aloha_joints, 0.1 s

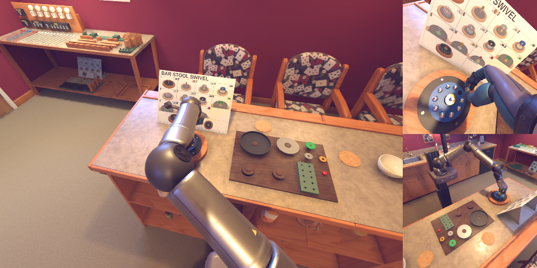R joints -62 66 -56 67 52 40 13, 638 364 122, -9 10 -99, 99 -3 -10, 8, tips 15 36 124, 24 59 125, 6 59 125, -10 43 56, -22 42 51. Torso joints 888. Base. Camera 21 174 773, 67 15 -73, 22 -98 0
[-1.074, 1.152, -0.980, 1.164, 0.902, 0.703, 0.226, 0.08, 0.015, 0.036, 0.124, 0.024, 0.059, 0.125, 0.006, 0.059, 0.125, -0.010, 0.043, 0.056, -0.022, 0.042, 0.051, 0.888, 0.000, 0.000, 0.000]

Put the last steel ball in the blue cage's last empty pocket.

[-1.074, 1.155, -0.978, 1.171, 0.910, 0.692, 0.219, 0.00, 0.017, 0.049, 0.119, 0.023, 0.053, 0.124, 0.006, 0.054, 0.122, -0.010, 0.043, 0.056, -0.022, 0.042, 0.051, 0.887, 0.000, 0.000, 0.000]
